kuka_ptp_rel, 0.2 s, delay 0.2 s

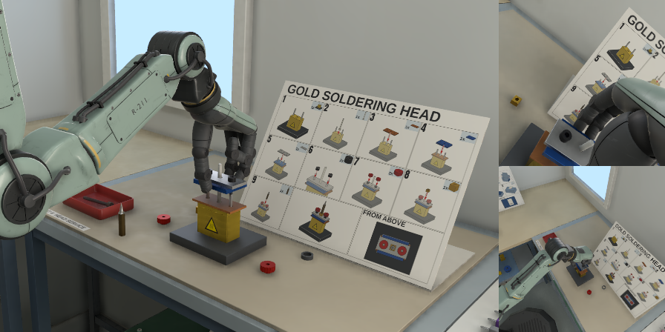R joints -16 1 116 -4 -81 6, 551 136 988, 0 -1 -100, 99 16 0, 48, tips 20 22 149, 31 89 150, 8 89 150, -13 52 68. Torso joints 787. Camera -101 -682 1360, 63 71 -32, 76 -65 4

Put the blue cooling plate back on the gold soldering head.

PTP_REL {A1 0.01, A2 -0.19, A3 -0.55, A4 -0.01, A5 0.73, A6 0.05}
GRIP(33.6)
